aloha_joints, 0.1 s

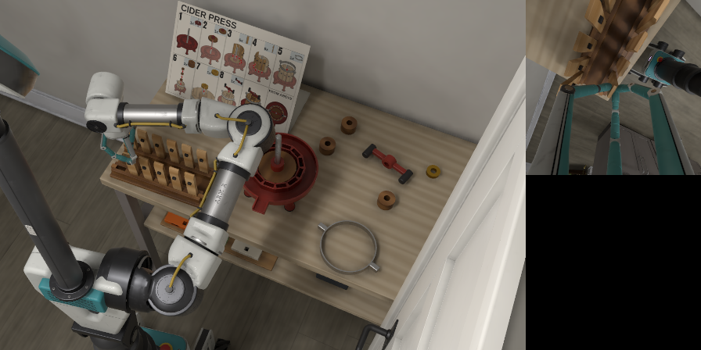R joints 112 16 -92 116 107 -85 -73, 447 85 126, -1 0 -100, -99 14 1, 4, tips 0 -9 198, 4 7 198, -3 7 197. Torso joints 298. Base. Camera -350 -495 1595, 49 12 -87, 23 -97 -1
[1.959, 0.286, -1.612, 2.032, 1.862, -1.479, -1.274, 0.02, 0.000, -0.009, 0.198, 0.004, 0.007, 0.198, -0.003, 0.007, 0.197, 0.298, 0.000, 0.000, 0.000]

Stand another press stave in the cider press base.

[1.993, 0.283, -1.588, 2.011, 1.907, -1.500, -1.288, 0.38, 0.000, 0.032, 0.176, -0.037, -0.025, 0.168, 0.035, -0.025, 0.168, 0.299, 0.000, 0.000, 0.000]
